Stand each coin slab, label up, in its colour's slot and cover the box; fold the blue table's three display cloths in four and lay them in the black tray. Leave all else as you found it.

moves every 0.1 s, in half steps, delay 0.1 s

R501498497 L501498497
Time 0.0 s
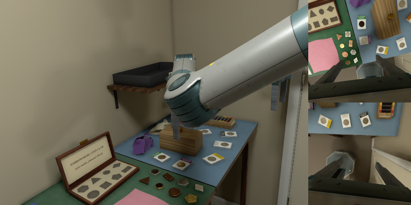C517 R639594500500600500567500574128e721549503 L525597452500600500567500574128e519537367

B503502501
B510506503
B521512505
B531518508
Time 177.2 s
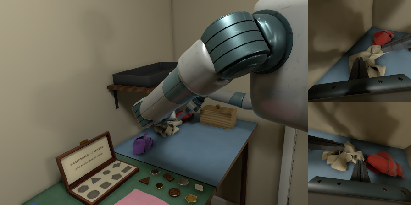C517 R529635584441573535551500586002e627586498 L503637574495560580600500506002e491568441

hold
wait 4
R504494494 L504496488
R507490491501500502500 L507490478500498500500e486500492
R511486485 L509484467500496500500e477506479
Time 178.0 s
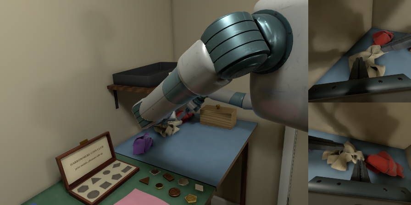C517 R529635584441573535551500586002e627586498 L503637574496560580600500506002e490569441

R516480481501500504500 L511480457500494500500
R519478478501500504500 L512478453
R521478477501500504500 L513474450500494500500
R523476472501500504500 L515472445500492500500
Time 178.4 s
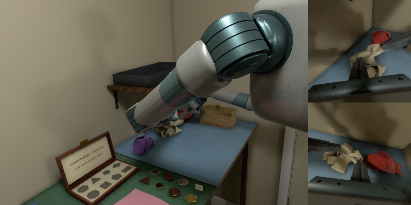C517 R532632581440572536552500586002e631589496 L505634567493560580600500509002e485571435

R526472467504500505500 L522472436501490502500
R534470459504500505500 L526468428503486501500
R538466453504500505500 L530464422503484501500e486530454
R540464448502500506500 L531462419504484500500e490528457
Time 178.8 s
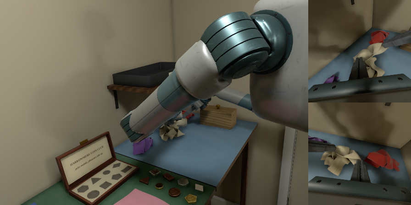C517 R536628575439570537552500586002e638593493 L509629556488560579599500515002e481575427

R540464448502498506500 L533462419503484501500e493526460
R538462449502498506500 L532464417503484501500e499528464
R538460449502500506500 L533462419503484501500e505526468
R538458449502500506500 L532460421503482501500e507524474
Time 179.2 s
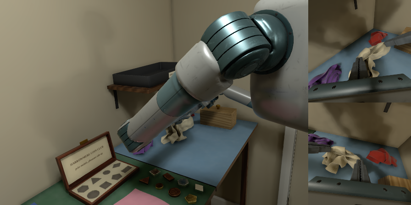C517 R543622566436567538551500586002e648597488 L514623542481558579597500524002e479580420

R539454451505500507500 L533454423503482501500
R543446451505502507500 L534446422503482501500
R545438449505502509500 L534438422503484503500
R545428449505504509500 L535432424504484505500e518514502
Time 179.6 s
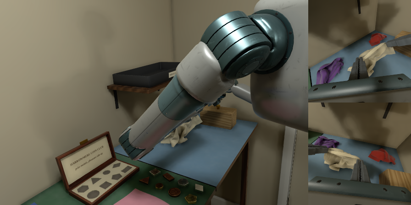C517 R549614557433564539551501586002e657599483 L521615529474557578595499533002e480584415

R543422451507504508500 L534426427504484505500
R542418454508506510500 L533424429502484506500
R543418456508506510500 L534422431502482506500
R543418456508506510500 L534420431502482506500e538506532
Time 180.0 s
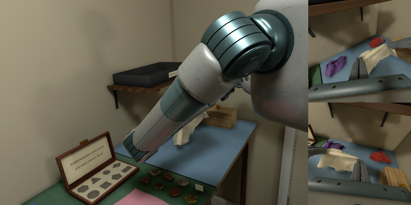C517 R555602547430558541551501586003e665601479 L527602518467553578592499540002e483587415

R543418456507506508500 L534420431502482506500e541502540
R544416457507506508500 L534420431502482506500
R542418458507506508500 L534422433502484506500e575526529
R539424463507506508500 L532426438502484506500e628572494
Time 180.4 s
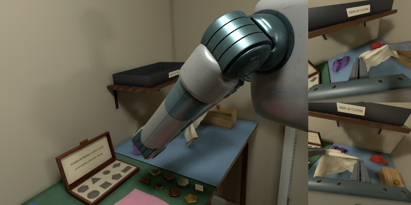C517 R561588538427553543551501586003e671601476 L534588507460550577588499547002e490588421

R536432467507506508500 L527436442502486506500e667596466
R533438470505506507500 L522444445502484506500e675590458
R529444476505506507500 L515450449502486506500e650562468
R524454484 L509460458500486506500e619536480
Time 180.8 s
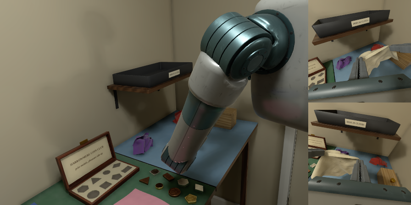C517 R566577530425549545552501586003e675600475 L540577499455548576585498552002e514601417

R516470496 L502476471e572518492
R510484503503506501500 L498488484e535506497
R505494507
hold
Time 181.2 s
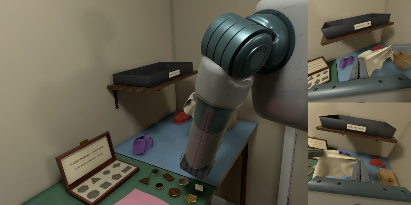C517 R568573528424547546552501585003e676599475 L541573495451547574583499555002e528606414

hold
hold
hold
hold
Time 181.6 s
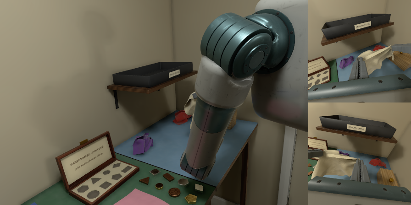C517 R568573528424547546552501585002e676600475 L541573495451546574583499555002e529606414

L495498493498498501500
hold
hold
hold
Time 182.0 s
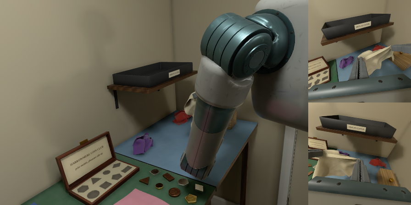C517 R568573528424547546552501585002e676600475 L541572495452547574583499555002e529606414

hold
hold
hold
hold
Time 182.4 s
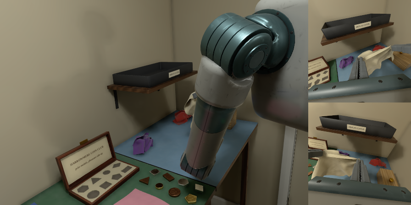C517 R568573528424547546552501585002e676600475 L541572495452547574583499555002e529606414

hold
hold
hold
hold
hold
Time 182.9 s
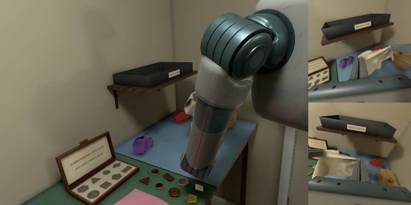C517 R568573528424547546552501585002e676600475 L541572495452547574583499555002e529606414

hold
hold
hold
R497494510504506500500 L502502506500502504500e503502497
R488492509505506502500 L508504516501506504500e506506489
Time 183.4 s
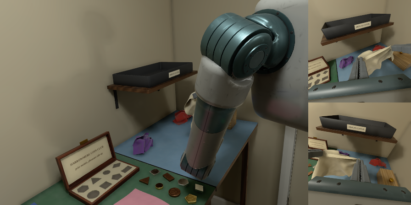C517 R568573528424547546552501585002e676600475 L541572495452547574583499555002e529606414

R479490508 L513506523502510506500e511510483
R476490505503504503500 L516506524504512505500e511510483
L514502518503510503500e508508486
L509500512e504504494
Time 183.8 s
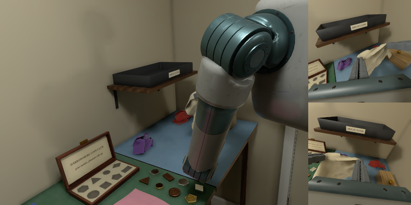C517 R565572529425545548554500584002e673601475 L543574499455544577586500551002e530607411

R497496497501500502500
hold
hold
hold
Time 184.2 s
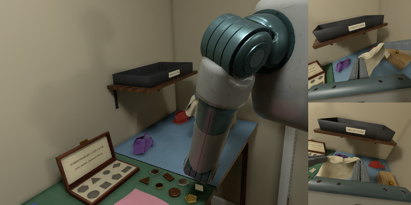C517 R565571529424544549554500584002e672601475 L544574500456544578587500549002e531607411

hold
R497498499
R497498497 L497498497
R497498497
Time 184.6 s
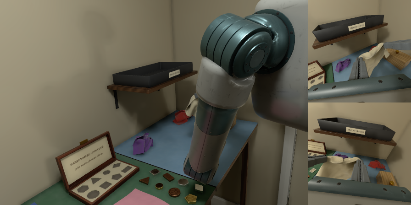C517 R564571529424544549554500584002e672601474 L544574500456544578587500549002e531607411

hold
hold
hold
hold
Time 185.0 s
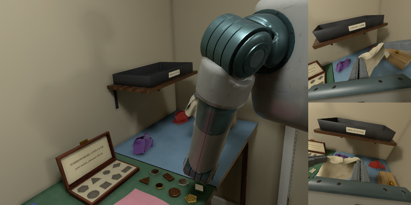C517 R564571529424544549554500584002e671601475 L544574500456544578587500549002e531607410

L500498496500500500540
L499498496500500500540
L499498496500500500538
hold
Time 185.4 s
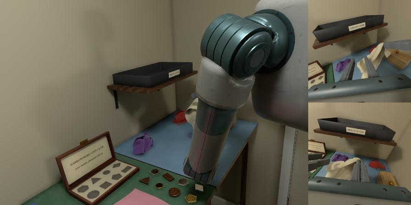C517 R564571529424544549554500584002e671601475 L544574500456544578587500549045e531607410

hold
hold
hold
hold
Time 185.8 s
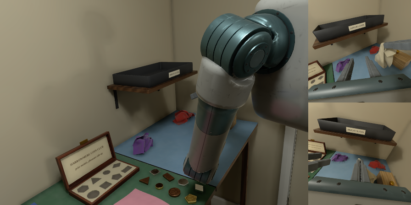C517 R564571529424544549554500584002e671601475 L544574500456544578587500549045e531607410

hold
hold
hold
L500500496500502500500
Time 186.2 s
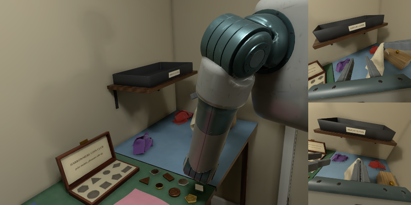C517 R564571529424544549554500584002e671601475 L544574500456544578587500549045e531607410

L501504487503506501500e504514473
L499512475503512501500e504524443
L498522456505520502500e480530414
L496532444505526502500
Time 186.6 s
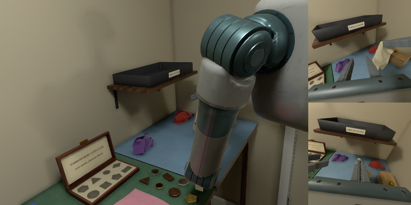C517 R564571529424544549554500584002e671601475 L544575498459543580589500545045e531609407

L497546443505528502500
L498558449504526500500
L500568461502522499500
L501570470500520500500e427496404
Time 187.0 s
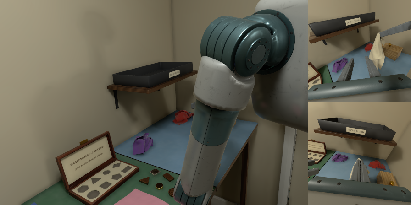C517 R564571529424544549554500584002e671601475 L543584489472541587595500531045e521614388

L501562476500516500500e436492424
L499550481500512500500
L499530487
hold
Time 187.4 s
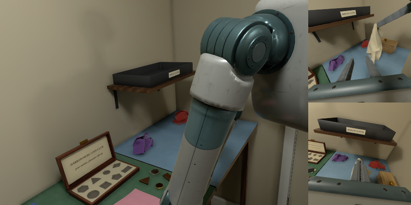C517 R564571529424544549554500584002e671601475 L543594485480541589598500522045e510613373

hold
hold
hold
hold
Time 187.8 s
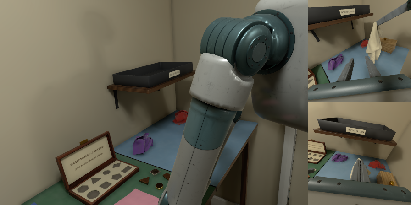C517 R564571529424544549554500584002e671601475 L543595485480541589598500521045e509613371

hold
hold
hold
hold
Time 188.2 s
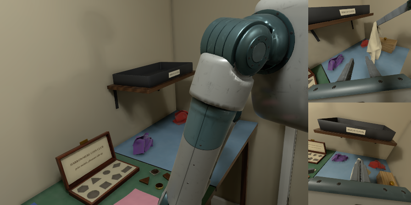C517 R564571529424544549554500584002e671601475 L543595485480541589598500521045e509613371

hold
hold
hold
hold
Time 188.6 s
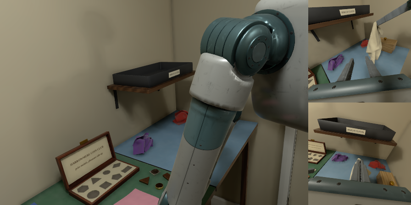C517 R564571529424544549554500584002e671601475 L543595485480541589598500521045e509613371

hold
hold
hold
hold
